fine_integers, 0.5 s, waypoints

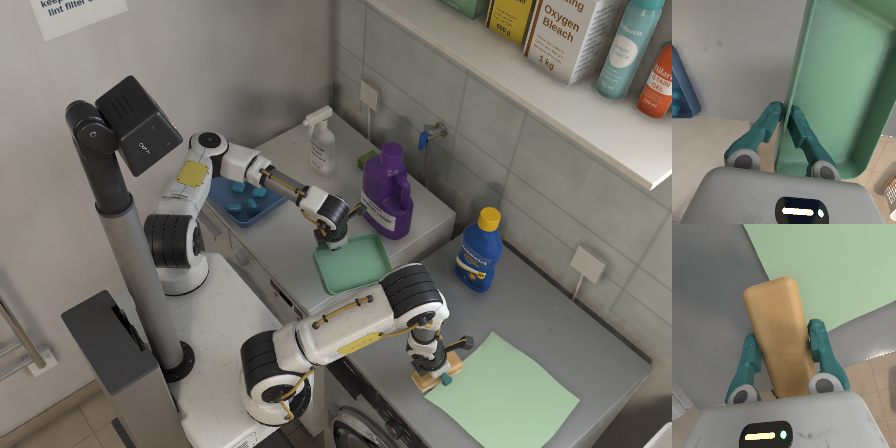R 449 -261 79, 35 -6 -94, -17 -99 0, 51. L 450 129 162, 21 20 -96, -26 -93 -26, 2. Camera -213 -671 1478, 41 49 -77, 78 -63 1
44917,-26055,7898,30526,-2655,5544,5112,45030,12861,16152,-28626,4211,-2690,173

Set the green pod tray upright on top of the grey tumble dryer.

44921,-26070,7939,30524,-2653,5546,4168,46604,-1984,7237,-32453,2719,-6493,0
